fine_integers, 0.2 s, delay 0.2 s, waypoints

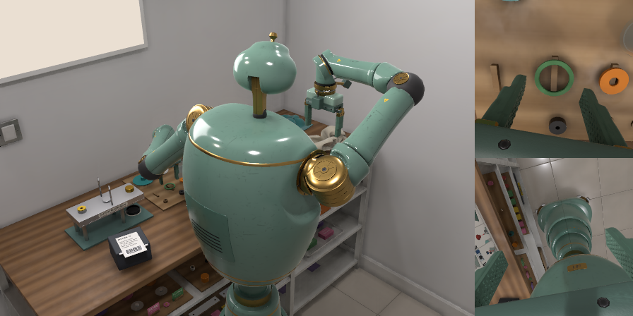R 347 26 445, 0 0 -100, 0 -100 0, 110. L 149 668 57, 0 0 -100, 98 -18 0, 61. Base. Camera -783 -835 1113, 58 66 -48, 74 -67 -3
34717,2616,44526,-31415,5,27,11000,14881,66832,5653,24082,20145,49,6072,0,0,0

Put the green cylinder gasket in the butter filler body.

34761,2611,44562,-31412,4,24,11000,14893,66870,3253,24091,20132,53,6072,-48,0,0
